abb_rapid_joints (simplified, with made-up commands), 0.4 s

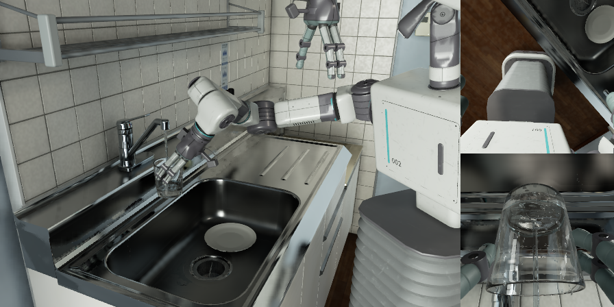R joints 84 38 -53 92 -146 108 162, 709 -274 338, 46 -41 -79, 66 75 0, 67, tips 0 -45 145, 12 38 146, -12 40 146. L joints 157 9 -103 74 -38 103 -26, 411 -61 636, 0 0 -100, 0 -100 0, 126, tips 0 75 145, 12 -74 147, -12 -74 147. Torso joints 167. Camera 889 688 759, -32 -88 -35, -94 34 0
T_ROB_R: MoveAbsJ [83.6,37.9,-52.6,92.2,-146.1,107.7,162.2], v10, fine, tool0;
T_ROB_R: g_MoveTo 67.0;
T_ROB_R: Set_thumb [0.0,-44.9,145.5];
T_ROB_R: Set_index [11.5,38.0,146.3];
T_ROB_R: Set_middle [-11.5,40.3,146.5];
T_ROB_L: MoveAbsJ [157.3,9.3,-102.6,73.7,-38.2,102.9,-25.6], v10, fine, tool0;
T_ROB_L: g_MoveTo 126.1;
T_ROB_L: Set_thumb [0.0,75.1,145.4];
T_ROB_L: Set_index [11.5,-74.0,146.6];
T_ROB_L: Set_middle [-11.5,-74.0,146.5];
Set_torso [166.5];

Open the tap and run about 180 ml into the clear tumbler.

T_ROB_R: MoveAbsJ [83.7,37.9,-52.6,92.3,-146.1,107.8,162.2], v10, fine, tool0;
T_ROB_R: g_MoveTo 52.0;
T_ROB_R: Set_thumb [0.0,-17.1,140.5];
T_ROB_R: Set_index [11.5,17.7,142.8];
T_ROB_R: Set_middle [-11.5,17.6,142.9];
T_ROB_L: MoveAbsJ [157.3,9.3,-102.6,73.8,-38.2,102.9,-25.6], v10, fine, tool0;
